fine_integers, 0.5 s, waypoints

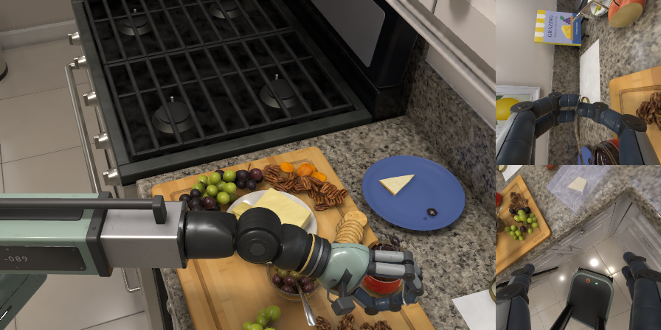R 510 -8 1100, 28 34 -90, 28 -92 -26, 126, tips 0 -75 146, 12 74 147, -12 74 147. L 737 424 1057, 90 24 -36, -31 -23 -92, 0, tips 0 6 128, 12 -6 130, -12 -9 129. Camera 717 -99 1788, -30 64 -71, 90 43 1
50964,-777,109992,-27742,-3421,-4639,12610,0,-7488,14559,1151,7361,14675,-1152,7361,14675,73703,42405,105687,-17264,11359,-9386,0,0,557,12785,1152,-641,12973,-1152,-885,12928

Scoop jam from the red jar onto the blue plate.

50953,-746,109997,-27745,-3420,-4644,12610,0,-7487,14559,1151,7361,14675,-1152,7361,14675,70449,45326,105935,-15422,15100,-11657,0,0,-287,12316,1152,412,12284,-1152,-70,12364
